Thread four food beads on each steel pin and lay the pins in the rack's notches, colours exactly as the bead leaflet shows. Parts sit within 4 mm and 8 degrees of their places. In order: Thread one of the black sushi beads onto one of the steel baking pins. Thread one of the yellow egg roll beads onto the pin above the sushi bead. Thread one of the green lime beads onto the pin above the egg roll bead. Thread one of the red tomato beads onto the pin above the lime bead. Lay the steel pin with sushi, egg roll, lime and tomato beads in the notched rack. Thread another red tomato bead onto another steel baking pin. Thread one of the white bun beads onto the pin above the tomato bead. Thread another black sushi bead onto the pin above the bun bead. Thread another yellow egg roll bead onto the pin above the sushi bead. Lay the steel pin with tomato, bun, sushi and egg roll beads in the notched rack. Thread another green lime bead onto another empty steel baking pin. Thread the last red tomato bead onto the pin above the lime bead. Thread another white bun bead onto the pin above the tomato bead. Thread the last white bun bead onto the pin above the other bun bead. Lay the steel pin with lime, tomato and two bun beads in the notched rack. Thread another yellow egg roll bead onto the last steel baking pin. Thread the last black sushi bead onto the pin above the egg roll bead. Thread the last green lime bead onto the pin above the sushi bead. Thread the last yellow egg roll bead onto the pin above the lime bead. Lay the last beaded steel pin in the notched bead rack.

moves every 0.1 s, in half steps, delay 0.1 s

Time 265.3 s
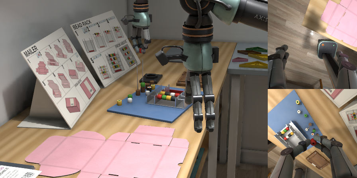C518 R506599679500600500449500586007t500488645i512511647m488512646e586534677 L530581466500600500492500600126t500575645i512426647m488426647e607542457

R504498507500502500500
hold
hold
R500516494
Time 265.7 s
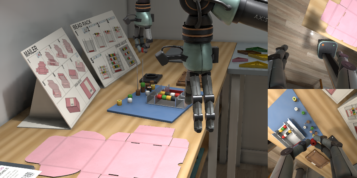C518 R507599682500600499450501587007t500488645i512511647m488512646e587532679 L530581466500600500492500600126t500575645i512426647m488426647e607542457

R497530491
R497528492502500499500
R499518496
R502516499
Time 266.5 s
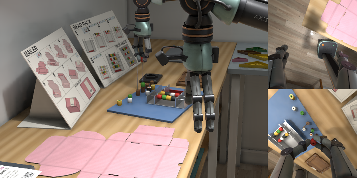C518 R507610680500600500450500587007t500488645i512511647m488512646e585538673 L530581466500600500492500600126t500575645i512426647m488426647e607542457

R499570498t500506498i500495498m500495499
R501562497t500502499i500498499m500498499
R501544497t500499500i500501500m500501500
R502524499t500498500i500502500m500502500
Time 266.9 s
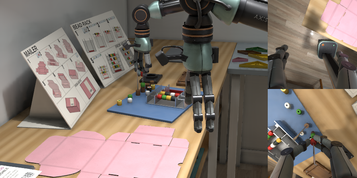C518 R506623680500600500451500587007t500487645i512511646m488513647e581542665 L530581466500600500492500600126t500575645i512426647m488426647e607542457

Rt500497500i500504500m500503500
Rt500496500i500505500m500504500
Rt500496500i500506500m500505500
Rt500497500i500504500m500503500
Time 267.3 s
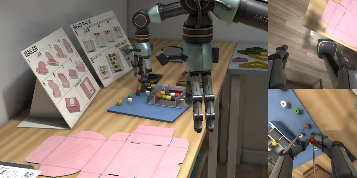C518 R506628680500600500450500587014t500484646i512514647m488516647e580543664 L530581466500600500492500600126t500575645i512426647m488426647e607542457

hold
Rt500499500
R502482499
R502452499
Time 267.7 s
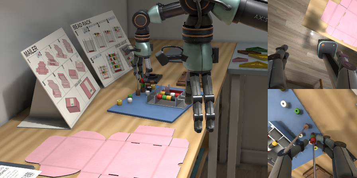C518 R506628680500600500450500587021t500481646i512518647m488519647e580543664 L530581466500600500492500600126t500575645i512426647m488426647e607542457

R503424501
R503406501
R504400494500498500500
R510408480499494498500
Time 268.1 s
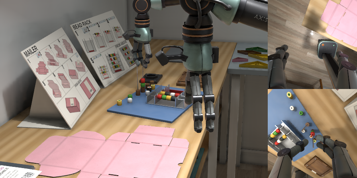C518 R506614680500600501450499587021t500481646i512518647m488519647e584539671 L530581466500600500492500600126t500575645i512426647m488426647e607542457

R514438455497484499500
R512484424497468499500
R503522410500458500500
R485546412500454500500
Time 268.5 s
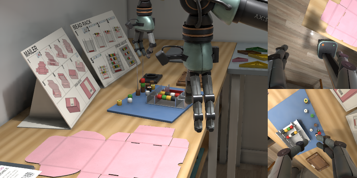C518 R508602668500600500436500577021t500481646i512518647m488519647e588538673 L530581466500600500492500600126t500575645i512426647m488426647e607542457

R470562426500454500500
R458572440500454500500
R456576458500464500500
R455578469500482500500
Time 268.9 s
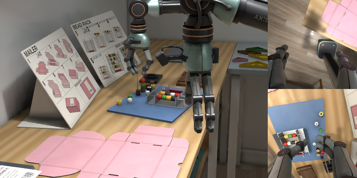C518 R501616653500600500414500551021t500481646i512518647m488519647e582548654 L530581466500600500492500600126t500575645i512426647m488426647e607542457

R464568481
R478552491
R490532497501500502500
R498514501
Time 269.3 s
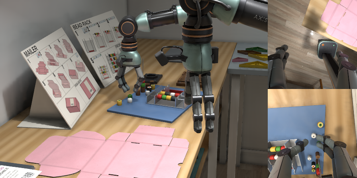C518 R494630649501600500412501547021t500481646i512518647m488519647e570549643 L530581466500600500492500600126t500575645i512426647m488426647e607542457

hold
hold
hold
R503522501
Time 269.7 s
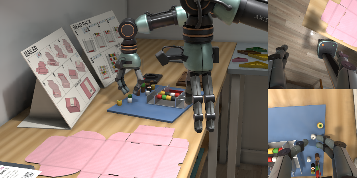C518 R494631649500600500412500547021t500481646i512518647m488519647e569548643 L530581466500600500492500600126t500575645i512426647m488426647e607542457

R503544501499500503500t500504500i500496500m500495500
R502542499t500505500i500495500
R502526499t500505500i500495500m500495500
Rt500505500i500495500m500494500
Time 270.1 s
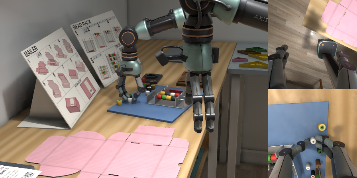C518 R494638650500600500412500547015t500483646i512516647m488516647e567548641 L530581466500600500492500600126t500575645i512426647m488426647e607542457

Rt500505500i500495500m500494500
R503498501t500501500i500495500m500497500
R503494501t500503499i500498499m500498499
R503468503500502500500t500507497i500496498m500496498
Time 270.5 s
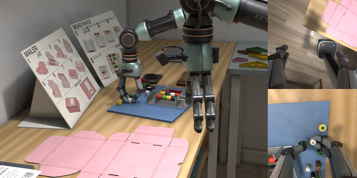C518 R494640649499600500412499547009t500486646i512512647m488512648e566547641 L530581466500600500492500600126t500575645i512426647m488426647e607542457

R504436505500504500500t500510495i500494497m500493497
R508410510500510500500
R511394520500518500500t500509496i500493497m500492497
R517390532499520498500
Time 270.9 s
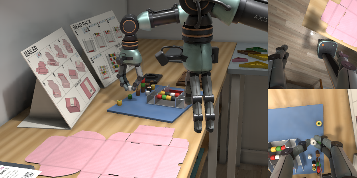C518 R495625651499600500415499552007t500488645i512512647m488512647e572549645 L530581466501600500492500600126t500575645i512426647m488426647e607542457

R524400545499520498500
R530410562499520498500
R534424575497520499500
R539444590498520501500
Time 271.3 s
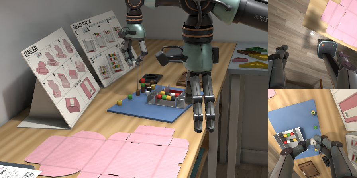C518 R500604662499600500423499564007t500488645i512512647m488512647e579545659 L530581466500600500492500600126t500575645i512426647m488426647e607542457

R543464595500520500500
R533482579499516498500
R522494558499510498500
R510500530500506500500
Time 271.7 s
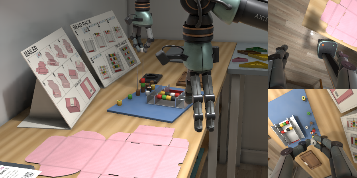C518 R507598680500600500432500574007t500488645i512512647m488512647e586533678 L530581466500600500492500600126t500575645i512426647m488426647e607542457

hold
hold
hold
hold
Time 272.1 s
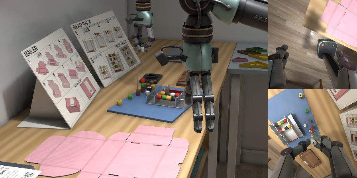C518 R508598682500600500434500575007t500488645i512512647m488512647e587531680 L530581466500600500492500600126t500575645i512426647m488426647e607542457

hold
R502518493504498501500
R499536485507498502500
R498534488
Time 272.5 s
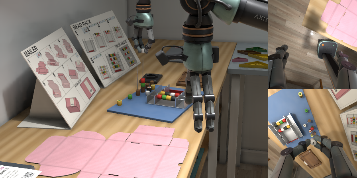C518 R508601681500600502433499574007t500488645i512512647m488512647e587532679 L530581466500600500492500600126t500575645i512426647m488426647e607542457

R501520496503500501500
R502516499
R503522501
R502548499
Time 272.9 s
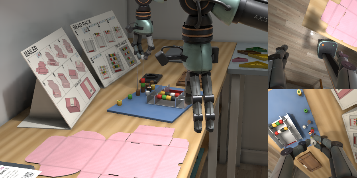C518 R507607680499600503433497574007t500488645i512512647m488512647e587536675 L530581466500600500492500600126t500575645i512426647m488426647e607542457

R499576498t500506498i500494498m500494497
R499582498t500502499i500498499m500498499
R499568498t500499500i500501500m500501500
R501536497t500498500i500502500m500502500
